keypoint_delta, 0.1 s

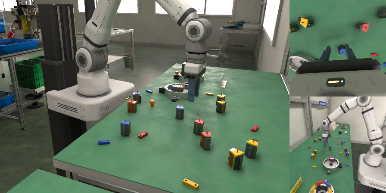R 174 299 814, 0 100 1, -44 1 -90, 47. Base. Camera 389, 0 35 94, 100 -1 0

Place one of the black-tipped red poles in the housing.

R505508436504500494493499500 B500500500
